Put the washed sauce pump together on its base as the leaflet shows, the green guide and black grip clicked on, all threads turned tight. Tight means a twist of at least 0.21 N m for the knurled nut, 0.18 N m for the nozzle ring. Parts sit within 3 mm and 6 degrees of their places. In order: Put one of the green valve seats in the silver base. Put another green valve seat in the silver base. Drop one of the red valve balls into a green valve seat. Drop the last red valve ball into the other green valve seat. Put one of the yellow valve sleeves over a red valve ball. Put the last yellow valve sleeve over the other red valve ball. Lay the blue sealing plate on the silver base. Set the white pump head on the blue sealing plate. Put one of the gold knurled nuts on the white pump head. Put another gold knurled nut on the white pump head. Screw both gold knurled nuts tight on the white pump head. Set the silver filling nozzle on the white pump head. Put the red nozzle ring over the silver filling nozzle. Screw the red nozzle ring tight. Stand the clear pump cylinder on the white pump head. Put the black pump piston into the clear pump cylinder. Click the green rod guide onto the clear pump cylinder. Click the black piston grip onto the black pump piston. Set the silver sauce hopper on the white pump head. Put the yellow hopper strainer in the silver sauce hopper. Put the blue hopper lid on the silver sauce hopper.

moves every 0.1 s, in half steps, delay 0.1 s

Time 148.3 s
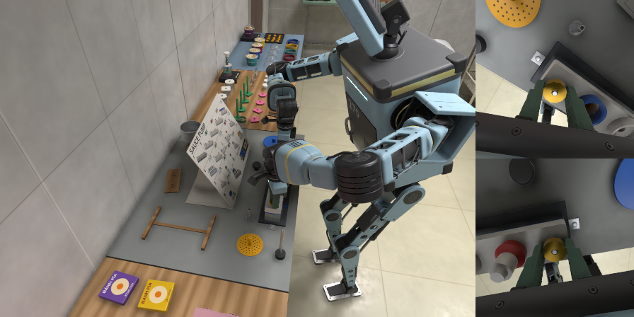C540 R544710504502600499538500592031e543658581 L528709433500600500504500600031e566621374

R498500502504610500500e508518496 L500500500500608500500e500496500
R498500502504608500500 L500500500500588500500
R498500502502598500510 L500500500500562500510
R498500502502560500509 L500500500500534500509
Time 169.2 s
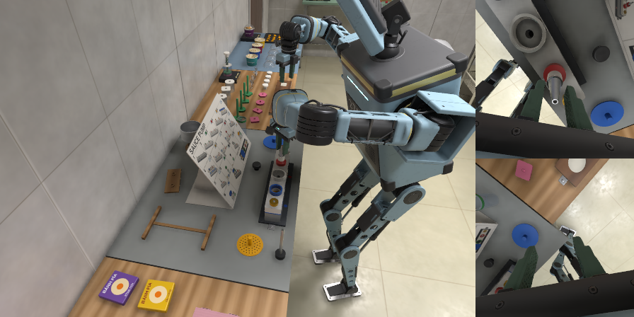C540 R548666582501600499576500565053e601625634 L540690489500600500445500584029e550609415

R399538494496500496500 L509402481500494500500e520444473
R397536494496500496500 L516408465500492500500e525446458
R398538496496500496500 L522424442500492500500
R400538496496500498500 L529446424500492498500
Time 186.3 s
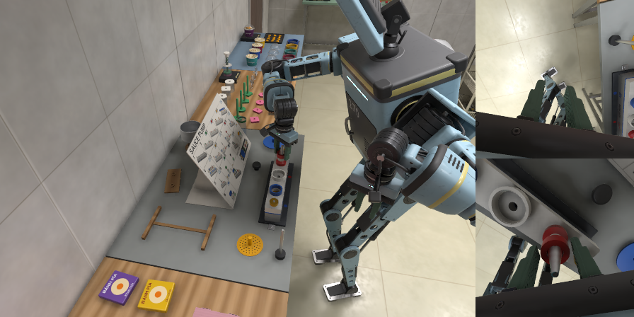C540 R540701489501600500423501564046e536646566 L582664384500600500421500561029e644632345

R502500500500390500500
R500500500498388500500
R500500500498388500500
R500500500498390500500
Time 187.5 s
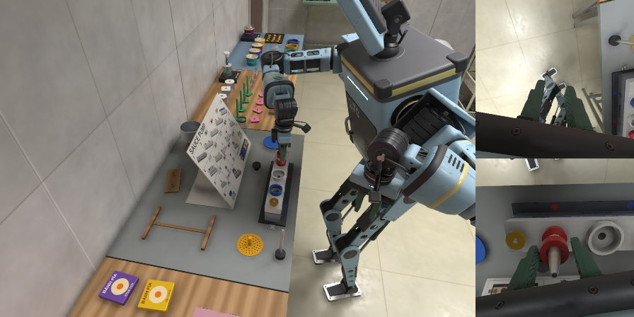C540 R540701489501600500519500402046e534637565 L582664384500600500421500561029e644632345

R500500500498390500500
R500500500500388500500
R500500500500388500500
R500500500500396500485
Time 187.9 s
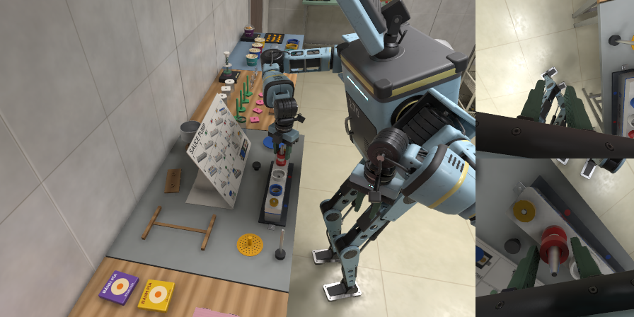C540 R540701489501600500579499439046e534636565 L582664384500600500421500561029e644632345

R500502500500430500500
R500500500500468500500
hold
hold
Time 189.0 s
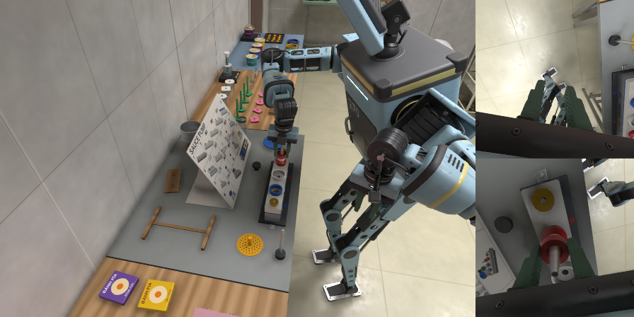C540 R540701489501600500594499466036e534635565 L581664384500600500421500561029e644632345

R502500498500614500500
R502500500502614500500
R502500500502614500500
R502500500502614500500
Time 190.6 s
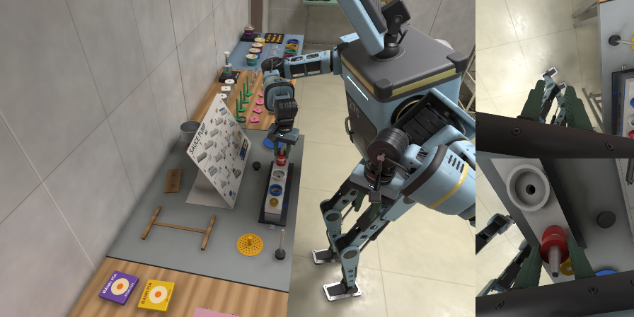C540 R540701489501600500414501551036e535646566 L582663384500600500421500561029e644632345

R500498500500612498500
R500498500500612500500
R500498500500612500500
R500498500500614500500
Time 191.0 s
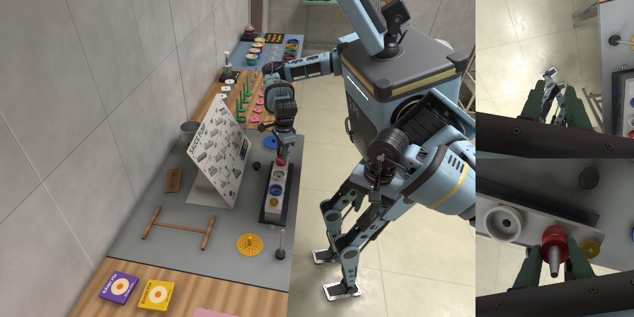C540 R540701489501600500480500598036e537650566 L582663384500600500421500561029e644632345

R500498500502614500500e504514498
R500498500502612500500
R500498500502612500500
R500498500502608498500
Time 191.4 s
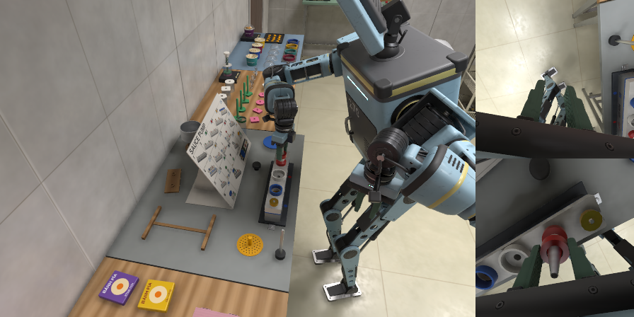C540 R540702489501600499567500574036e538655565 L581663384500600500421500561029e644632345

R500498502502596498510
R500498502502558498500
R500500500500522498500
hold
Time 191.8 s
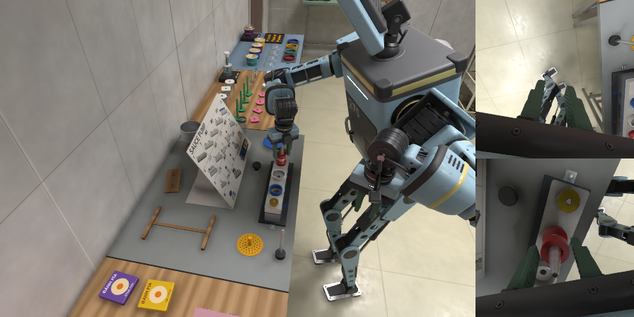C540 R540701489501600500596499527046e539658565 L582663384500600500421500561029e644632345

hold
hold
R500502500500454500500
R500500500500408500500
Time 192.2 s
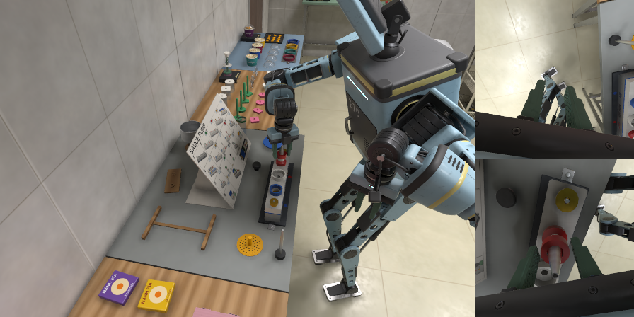C540 R540701489502600499595499530046e539658565 L582664384500600500421500561029e644632345

R500500500500390500500
R500500500500390500500e490472503
R500500500498388500500
R500498500498390500500
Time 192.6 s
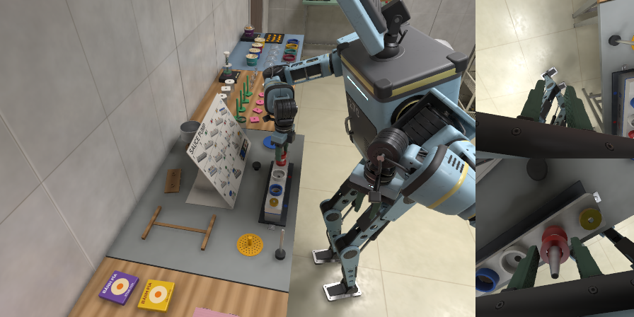C540 R540702489502600500535499594046e537652566 L582664384500600500421500561029e644632345

R500500500498390500500
R500500500498390500500
R500500500500390500500
R502500500500388500500
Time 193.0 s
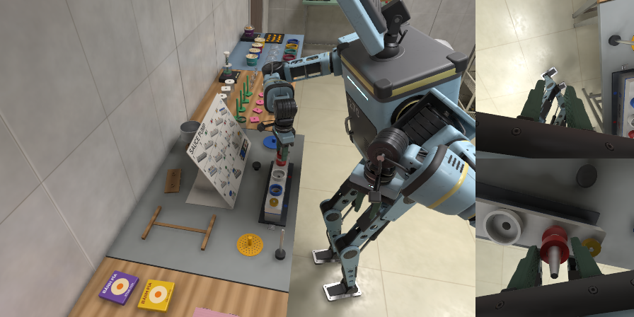C540 R540702489502600500465501594046e536650566 L582664384500600500421500561029e644632345

R500500498498388500500
R500500500498390500500
R500500500498390500500e494478500
R500500500498390500500
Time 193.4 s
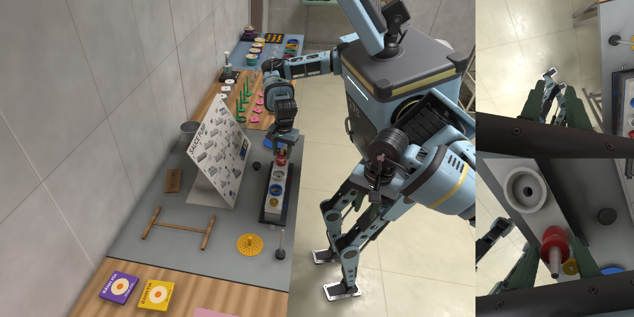C540 R540702489502600500408502538046e536646566 L582664384500600500421500561029e644632345

R500498500498388500500
R500498500500388500500
R500500500500388500500
R500500500498390500500
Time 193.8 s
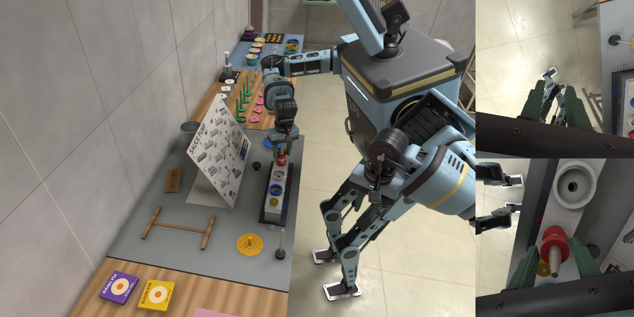C540 R540702489502600500414501449046e534642566 L582663384500600500421500561029e644633345

R500500500498390500500
R500500500500390500500
R500500498500390500500
R500500500500390500500e498482498
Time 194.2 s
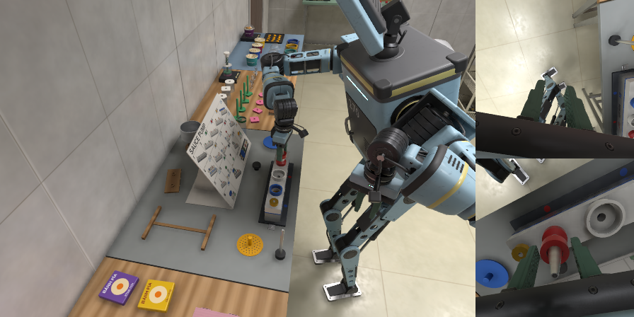C540 R540702489501600500469500405046e534640565 L582663384500600500421500561029e644633345

R500500500498388500500
R500500500498388500500
R500500500500390500500
R500498500500390500500
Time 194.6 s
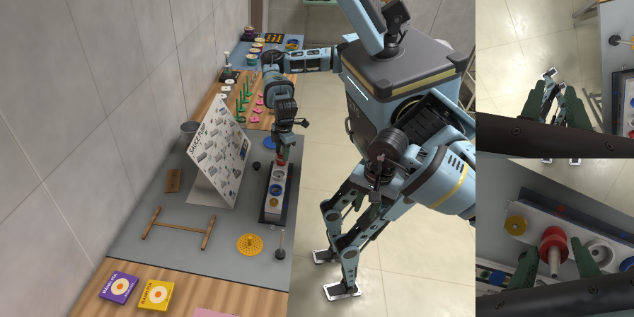C540 R540702489501600500548499413046e534637565 L582664384500600500421500561029e644632345

R500500500500390500500
R500502500498396500485
R500502500498430500500
R500500500500468500500
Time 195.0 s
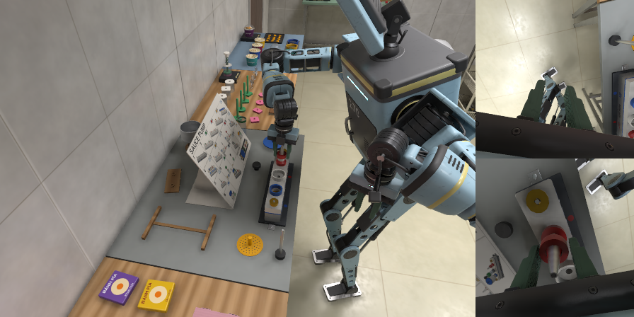C540 R540702489501600499596498470038e534635565 L582664384500600500421500561029e644632345

hold
R502500500500498500500
R502500500500500500492
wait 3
R502500500500546500500e500498498
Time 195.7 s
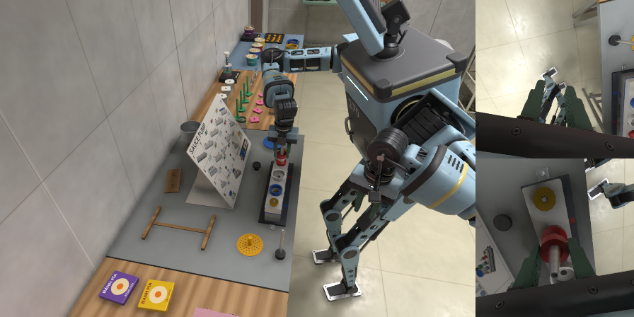C540 R540702489501600500598499478037e534635565 L581664384500600500421500561029e644632345

R502500500502592500500
R502500500502612500500
R502500500502614500500
R502500500502614500500
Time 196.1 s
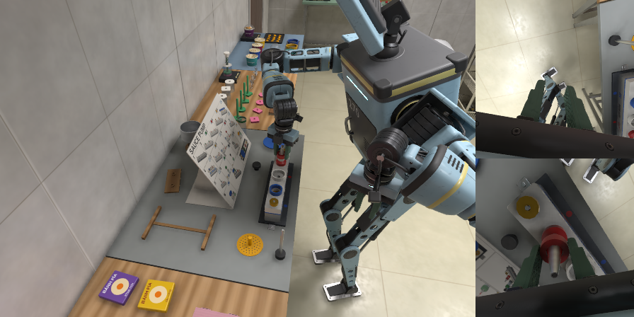C540 R540702489501600500566499425037e534636565 L581664384500600500421500561029e644632345

R502500500502614500500
R502500500502614500500
R502500500502614500500e500508498
R502500500502614498500
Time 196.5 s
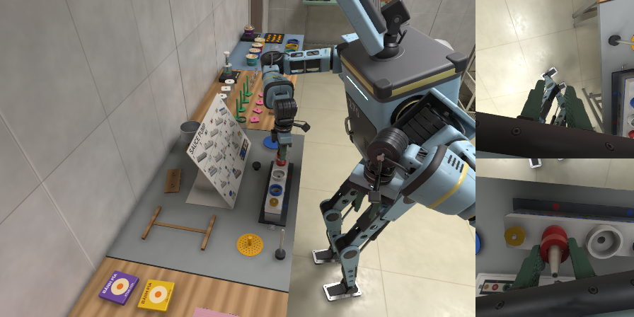C540 R540702489501600499499499400037e534639566 L581663384500600500421500561029e644632345

R502500498502616498500
R502500498502614498500
R502500498502614498500
R502500498502614498500
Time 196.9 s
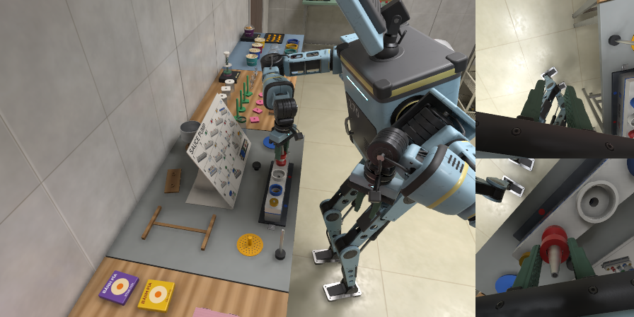C540 R540702489501600499425500434037e534641566 L582663384500600500421500561029e644633345

R502500498502614498500
R502500498502612498500e502510496
R500500498502614498500
R500500498502614498500
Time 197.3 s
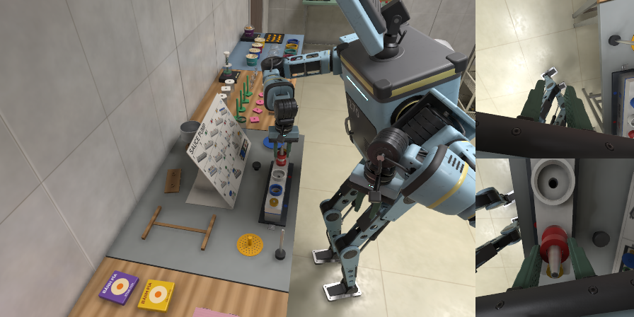C540 R540702489501600500401501511037e535644566 L582663384500600500421500561029e644633345

R500498498500614498500
R500498498500614498500
R500498498500614498500
R498498498500612500500
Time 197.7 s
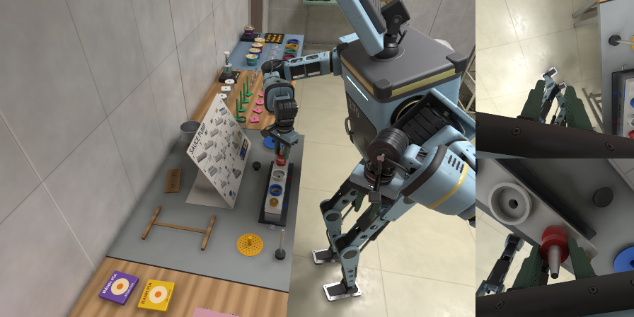C540 R541702489502600500451501587037e536649566 L581664384500600500421500561029e644633345

R498498500500612500500
R498498500500612500500e504514500
R498498500502614500500
R498498500502614500500
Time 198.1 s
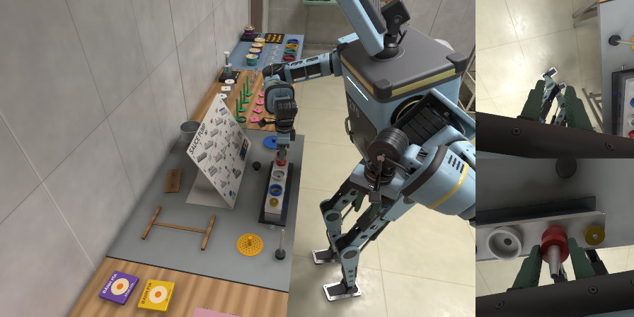C540 R541702489502600500521500598037e537652566 L582664384500600500421500561029e644633345

R498498502502612500500
R498498502502608500500
R498498502502598498510
R498498502502560498509
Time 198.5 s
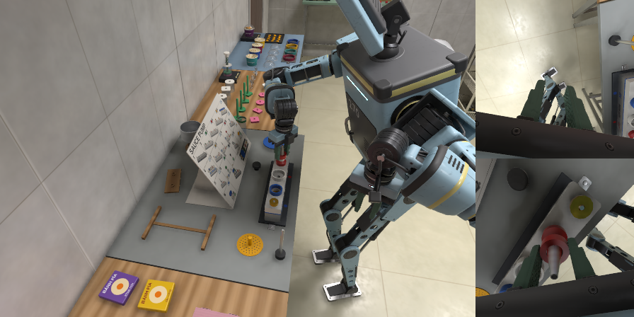C540 R541702488501600499590499543038e539658565 L582664384500600500421500561029e644633345

R500500502
R502504500502502500500
hold
hold
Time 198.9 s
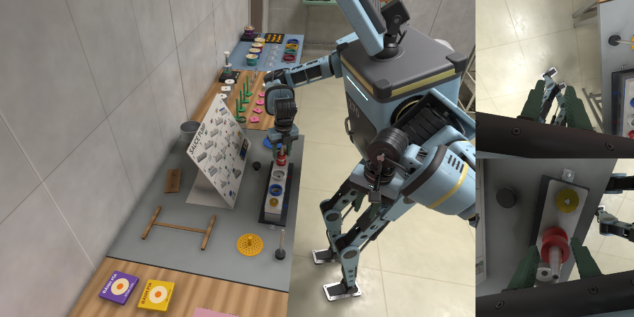C540 R540702489502600500596499527046e539659565 L581664384500600500421500561029e644633345

hold
R500500500500454500500
R500498500498410500500
R500498500498392500500e490470505
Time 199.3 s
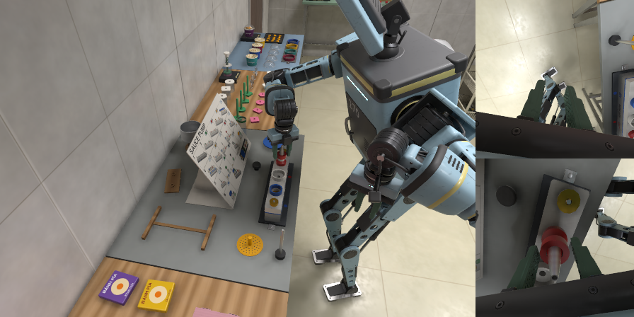C540 R540702489501600500588499548046e538657565 L582664384500600500421500561029e644633345

R500500500500390500500
R500500500500390500500
R500500500498390500500
R500500500498390500500
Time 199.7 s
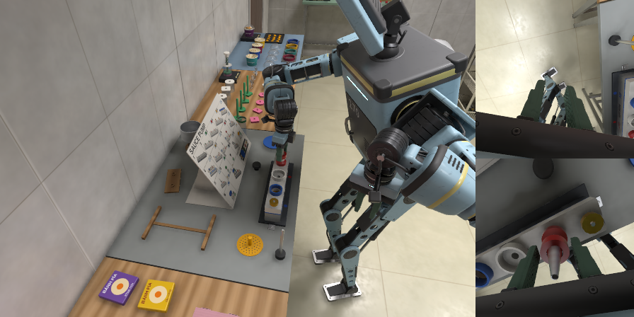C540 R541702489502600500535499594046e537652565 L582664384500600500421500561029e644633345

R500500500498390500500
R500500500500390500500
R500498500500390500500
R500498500498390500500
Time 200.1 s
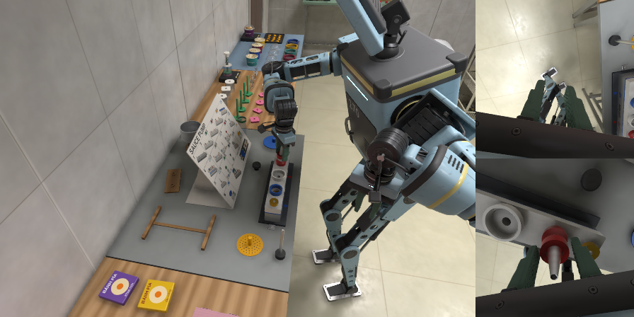C540 R540702489502600500447501585046e536648566 L582664384500600500421500561029e644633345

R500500500498390500500
R500500500500388500500e496478498
R500500500500390500500
R500500498498390500500
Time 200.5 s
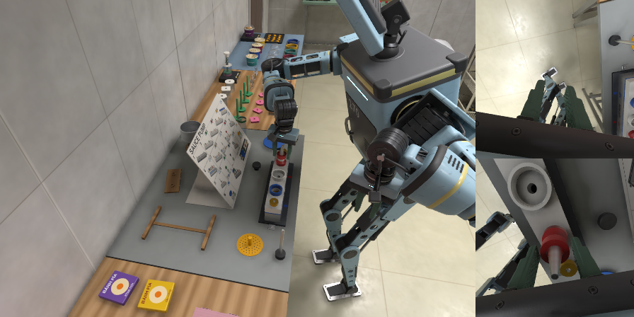C540 R540702489501600500402501519046e535644566 L582663384500600500421500561029e644632345

R500502500498390500500
R500498500498388500500
R500500500500390500500
R500500500500390500500
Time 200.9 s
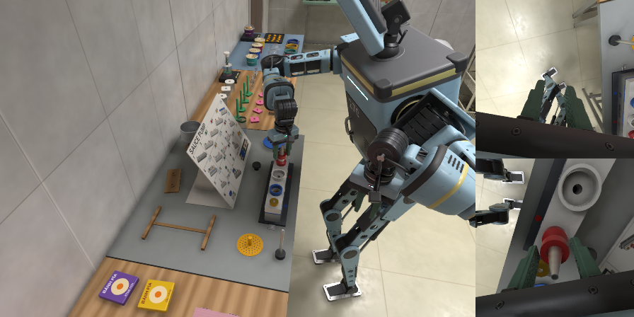C540 R540702489501600499419501441046e535641566 L582664384500600500421500561029e644632345

R500500500500390500500
R500500500500388500500e496482498
R500500500498390500500
R500498500498390500500
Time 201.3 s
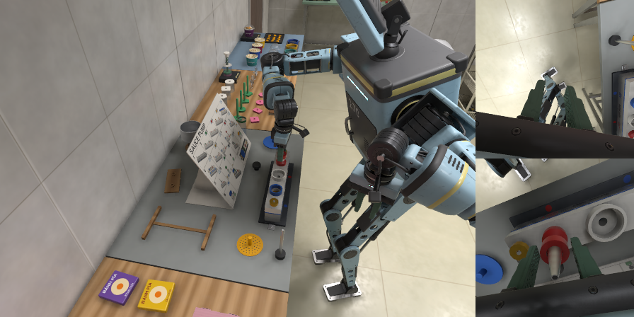C540 R540702489501600500477500403046e534639565 L582664384500600500421500561029e644633345

R500500500500390500500
R500500500500388500500
R500500500500390500500
R500500500500390500500
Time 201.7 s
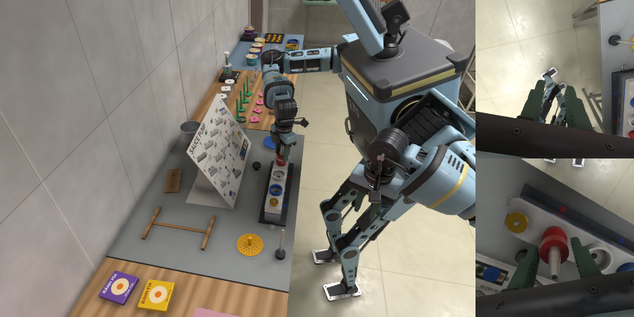C540 R540702489501600500556499417046e534636565 L582663384500600500421500561029e644633345

R500500498500396500485
R500500500500430500500e500488498
R500502500500468500500
hold
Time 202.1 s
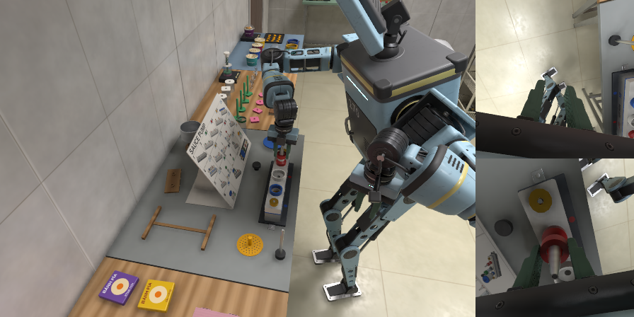C540 R540702489501600500597499474036e534634564 L581663384500600500421500561029e644632345

hold
R502502500500500498494
hold
hold
R502502500500548500500
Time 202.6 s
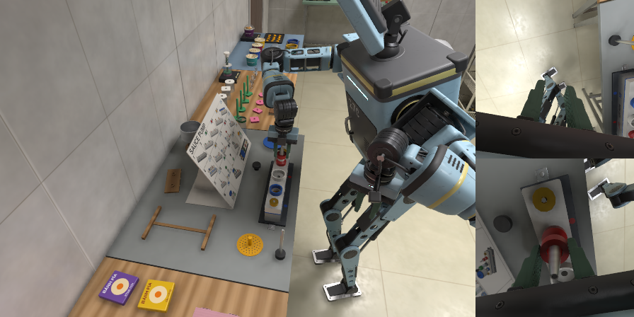C540 R540702489501600500597499477036e534634564 L582664384500600500421500561029e644632345

R502502500500594500500
R502502500500612500500
R502502500500614500500
R502502500500614500500e500508502
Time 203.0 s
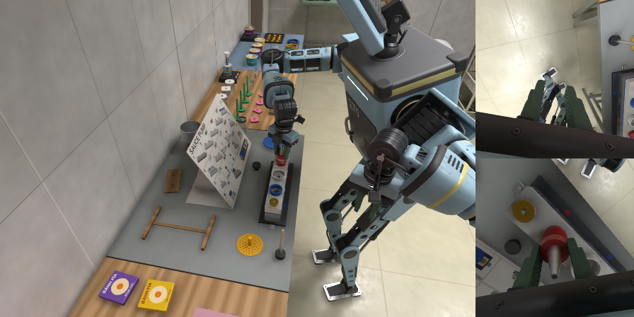C540 R540702489501600500564499424036e534636565 L581664384500600500421500561029e644632345

R502500500500614500500
R502500500502614498500
R502500500502614498500
R502500500502616500500
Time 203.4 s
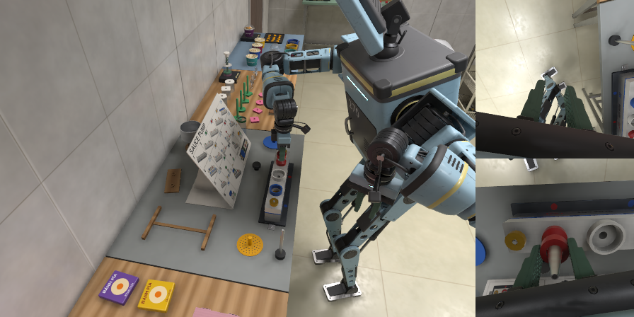C540 R540702489501600500487500401036e534638565 L581663384500600500421500561029e644633345

R502500498502614500500
R502500498502614498500
R502500498502614498500
R502500498502614498500
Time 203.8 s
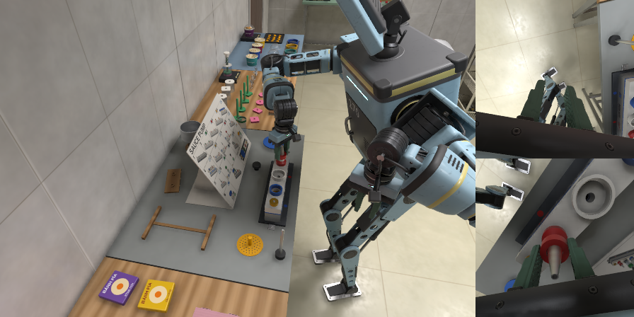C540 R540702489501600499418500443036e535641566 L582663384500600500421500561029e644633345

R502500498502614498500e502510498
R502500498502614498500
R500500498502614498500
R500500498500612498500
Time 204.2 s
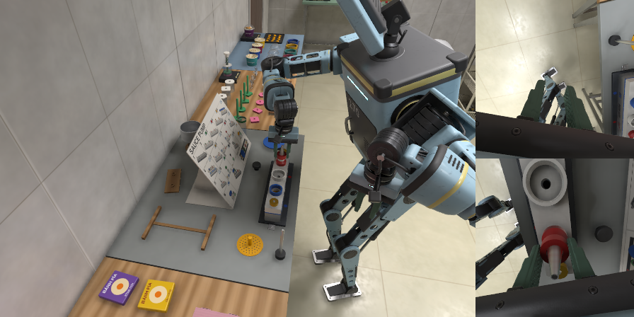C540 R540702489501600500403501524036e535644566 L582663384500600500421500561029e644632345

R500500498500612498500
R500500498500614498500
R500500498500610498500
R500500500500588500500
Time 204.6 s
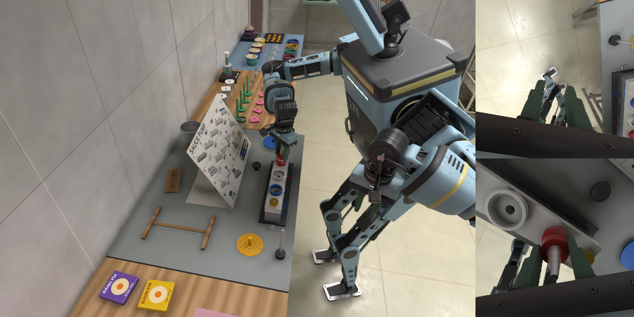C540 R541702489501600500452501588036e536648566 L582663384500600500421500561029e644633345

R500498500500564500500e500504500
R500498500500554500500
R500498500500552500500
R498498500500552498500
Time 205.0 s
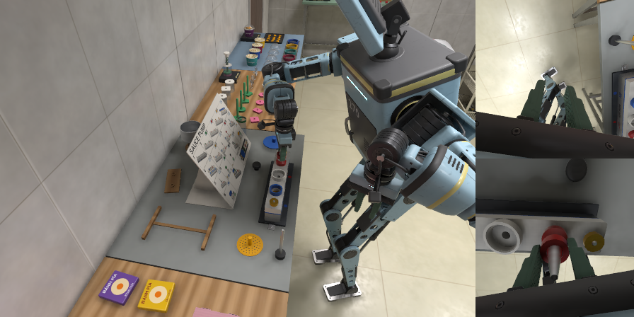C540 R541702489501600500504500600036e537651566 L582664384500600500421500561029e644633345

R498498500502552498500
R498498500502552500500
R498498500502552500500
R498498500502550500500
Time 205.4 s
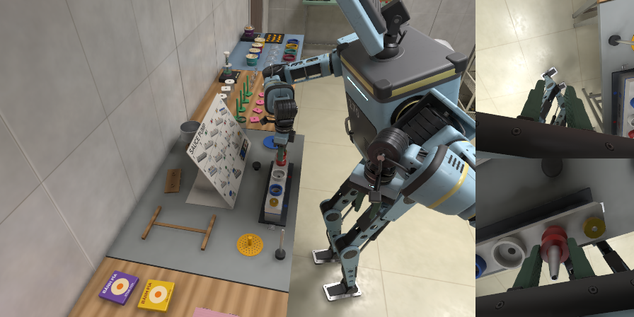C540 R541702489502600499541500591036e537653566 L582663384500600500421500561029e644633345

R498498500502550500500
R500500500500488500500
hold
hold
